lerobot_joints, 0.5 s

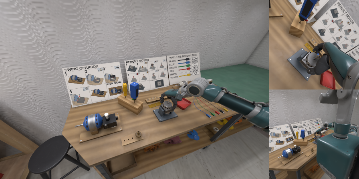R joints 80 80 -77 111 84 -56 7, 516 -295 937, 2 -1 -100, 90 43 1, 70, tips 15 4 124, 24 89 125, 7 90 126, -10 41 63, -21 40 57. Torso joints 625. Base. Head -9 36. Camera 139 -19 1362, 80 -12 -59, -16 -99 0
{"j1.pos": 79.7, "j2.pos": 79.7, "j3.pos": -77.0, "j4.pos": 111.2, "j5.pos": 84.0, "j6.pos": -56.1, "j7.pos": 6.7, "grip.pos": 73, "thumb_x.pos": 15.2, "thumb_y.pos": 4.4, "thumb_z.pos": 124.5, "index_x.pos": 24.2, "index_y.pos": 89.2, "index_z.pos": 125.2, "middle_x.pos": 6.6, "middle_y.pos": 89.7, "middle_z.pos": 125.6, "ring_x.pos": -10.1, "ring_y.pos": 40.6, "ring_z.pos": 63.4, "little_x.pos": -21.4, "little_y.pos": 39.9, "little_z.pos": 56.6, "t1.pos": 624.9, "forward.pos": 0.0, "left.pos": 0.0, "turn_left.pos": 0.0, "pan.pos": -9.0, "tilt.pos": 36.0}

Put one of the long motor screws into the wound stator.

{"j1.pos": 81.3, "j2.pos": 79.5, "j3.pos": -75.3, "j4.pos": 111.1, "j5.pos": 85.5, "j6.pos": -59.1, "j7.pos": 6.5, "grip.pos": 73, "thumb_x.pos": 15.2, "thumb_y.pos": 4.3, "thumb_z.pos": 124.5, "index_x.pos": 24.2, "index_y.pos": 88.6, "index_z.pos": 125.4, "middle_x.pos": 6.5, "middle_y.pos": 89.2, "middle_z.pos": 125.6, "ring_x.pos": -10.0, "ring_y.pos": 40.6, "ring_z.pos": 66.5, "little_x.pos": -21.5, "little_y.pos": 39.6, "little_z.pos": 58.2, "t1.pos": 624.9, "forward.pos": 0.0, "left.pos": -0.1, "turn_left.pos": 0.0, "pan.pos": -9.0, "tilt.pos": 36.0}
